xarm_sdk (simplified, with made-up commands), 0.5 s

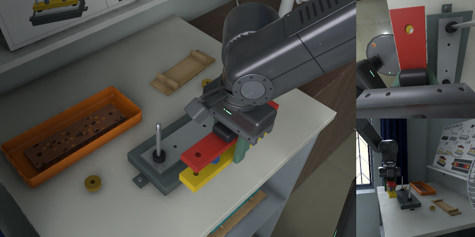R 396 83 79, 0 0 -100, 97 -26 0, 36. Camera 273 478 576, 34 -59 -73, -85 -53 3
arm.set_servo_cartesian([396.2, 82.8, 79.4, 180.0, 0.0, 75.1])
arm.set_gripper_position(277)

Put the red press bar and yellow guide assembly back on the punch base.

arm.set_servo_cartesian([470.4, 63.7, 166.5, 179.9, 0.0, 75.1])
arm.set_gripper_position(199)
